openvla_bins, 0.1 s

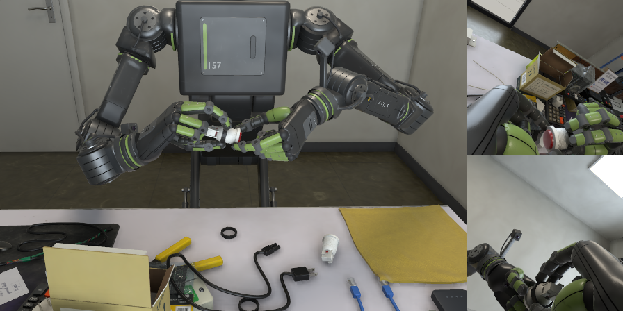R -22 -38 698, 97 21 12, 24 -80 -55, 26, tips 15 27 124, 24 67 125, 6 69 125, -9 40 63, -21 39 56. L 10 -30 697, -96 19 20, 2 -65 76, 15, tips 16 -25 124, 15 -66 125, 7 -45 63, -10 -43 56, -22 -42 51. Camera 499, 1 -91 -42

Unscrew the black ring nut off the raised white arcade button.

128 128 128 87 119 123 28 128 128 128 128 129 128 128 128 128 128 128 128 128 128 128 128 128 128 169 137 133 1 128 128 128 128 128 128 128 128 128 128 128 128 128 128 128
